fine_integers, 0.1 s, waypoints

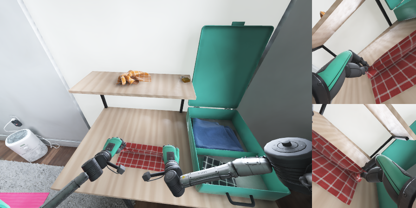R 427 -9 69, 43 1 -90, 90 10 42, 0, tips 14 45 124, 23 50 126, 4 50 126, -13 47 122, -27 49 109. L 440 238 72, 43 -3 -90, -90 11 -43, 0, tips 19 -50 123, 26 -57 127, 5 -41 122, -13 -47 122, -28 -49 109. Base. Head 6 37. Camera 97 9 676, 77 8 -63, 11 -99 0
42690,-946,6900,18649,20750,4288,0,1386,4463,12403,2279,5038,12574,424,5037,12579,-1277,4661,12193,-2711,4865,10927,44005,23834,7211,-18602,20864,-4484,0,1917,-4967,12301,2569,-5683,12739,491,-4075,12194,-1278,-4683,12205,-2762,-4871,10948,0,0,0,1069,6527

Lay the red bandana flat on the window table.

40658,-761,5700,18410,20512,4531,0,1846,7359,10879,1872,3191,11714,473,4105,12036,-1277,4656,12194,-2707,4862,10928,41973,24019,6011,-18414,20641,-4836,0,1907,-7343,11027,1959,-3511,11774,459,-3823,12020,-1278,-4678,12206,-2732,-4906,10940,-45,-54,0,1084,6553
